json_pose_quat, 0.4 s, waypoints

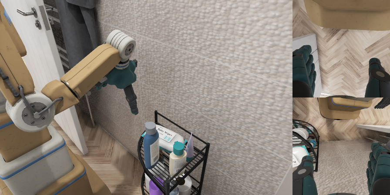R 375 -214 815, 9 32 -94, -1 95 32, 156, tips 0 -97 180, 43 93 184, 14 93 184, -14 93 184, -43 93 184. L 41 327 399, 10 10 -99, -99 -5 -10, 156, tips 0 96 181, 43 -93 184, 14 -93 184, -14 -93 184, -43 -93 184. Camera -38 -853 1331, 54 61 -58, 73 -68 -4
{"right": {"position": [0.375, -0.214, 0.815], "rotation": [0.047, 0.001, 0.986, 0.163], "gripper": 0.156, "thumb": [0.000, -0.097, 0.180], "index": [0.043, 0.093, 0.184], "middle": [0.014, 0.093, 0.184], "ring": [-0.014, 0.093, 0.184], "little": [-0.043, 0.093, 0.184]}, "left": {"position": [0.041, 0.327, 0.399], "rotation": [0.069, -0.726, 0.684, -0.002], "gripper": 0.156, "thumb": [0.000, 0.096, 0.181], "index": [0.043, -0.093, 0.184], "middle": [0.014, -0.093, 0.184], "ring": [-0.014, -0.093, 0.184], "little": [-0.043, -0.093, 0.184]}}

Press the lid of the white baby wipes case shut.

{"done": true}
